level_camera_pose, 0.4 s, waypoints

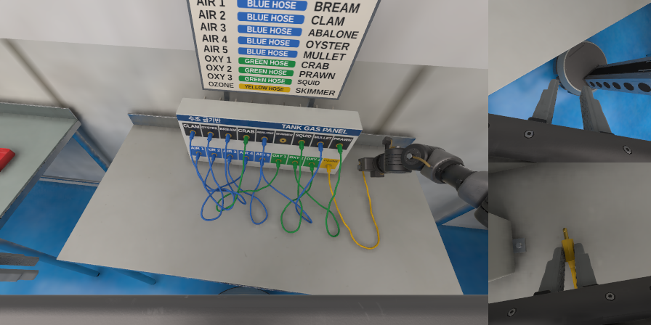R 482 744 506, 1 88 48, 100 1 -4, 14. L -490 556 99, 54 84 10, 59 -29 -75, 30. Base. Head 0 54. Camera 788, 0 81 58, 100 0 0
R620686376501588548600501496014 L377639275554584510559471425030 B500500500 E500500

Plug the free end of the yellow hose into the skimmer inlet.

R616660369497591542600505495000 L377639274554584510559471425030 E499501
